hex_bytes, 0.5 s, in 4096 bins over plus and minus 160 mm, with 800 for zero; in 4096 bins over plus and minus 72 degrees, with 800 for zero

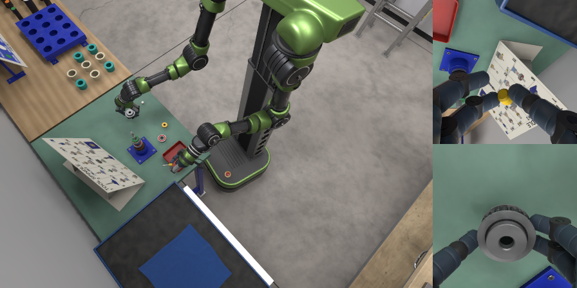R -444 1341 765, 0 100 0, 100 0 2, 46, tips 0 -32 145, 12 32 147, -12 31 146. L -155 1126 389, -57 82 -2, -33 -26 -91, 12, tips 0 12 146, 12 -24 147, -12 -11 147. Base. Camera 2257, 2 92 40, 100 -3 0

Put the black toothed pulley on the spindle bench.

8987CB9E5800800800BF28008008008008008008008008007FD7FE801800800800FFF800800800800800800800800800800800800
